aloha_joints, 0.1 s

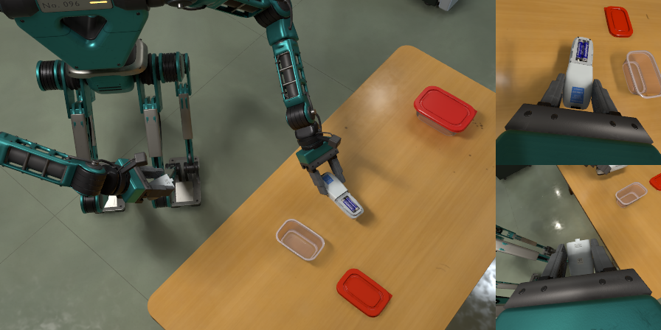R joints 79 7 -108 78 -52 42 -70, 378 144 208, -31 64 -70, 90 44 0, 46. L joints -33 47 11 91 13 -29 -128, 339 579 67, 60 38 -71, 53 -85 -1, 51. Torso joints 7. Camera 1059 308 1367, -52 3 -85, 8 100 -1
[-0.572, 0.821, 0.191, 1.583, 0.229, -0.507, -2.241, 0.55, 1.375, 0.130, -1.885, 1.360, -0.900, 0.733, -1.224, 0.49, 0.007]

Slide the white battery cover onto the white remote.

[-0.721, 0.946, 0.151, 1.703, 0.275, -0.364, -2.286, 0.44, 1.376, 0.130, -1.886, 1.361, -0.901, 0.732, -1.223, 0.39, 0.007]
